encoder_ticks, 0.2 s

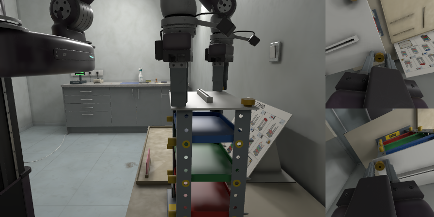R joints -11 16 37 104 -1 23 -158, 390 -128 375, 1 0 -100, 18 98 0, 34. L joints -11 41 23 72 0 44 160, 529 99 375, 0 0 -100, 52 86 0, 34. Torso joints 987. Base. Camera 358 -565 444, -1 98 -20, 100 0 -1
1925,2228,2465,3228,2040,2313,246,34,1924,2516,2307,2864,2046,2554,3867,34,987,0,0,2048

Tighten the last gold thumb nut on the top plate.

1926,2225,2466,3230,2044,2308,367,21,1923,2515,2307,2865,2045,2555,3738,21,987,0,0,2048
